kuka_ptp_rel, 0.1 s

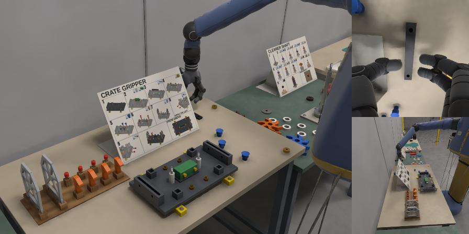R joints 88 41 -121 74 -58 7 -129, 858 -430 55, 0 1 -100, -26 -96 -1, 31, tips 0 -28 159, 15 26 160, -15 26 160. Torso joints 918. Base. Camera 35 977 919, 47 -73 -50, -84 -55 1

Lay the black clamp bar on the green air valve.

PTP_REL {A1 -0.04, A2 -0.01, A3 -0.01, A4 -0.01, A5 0.05, A6 -0.02, A7 0.01}
GRIP(31.3)
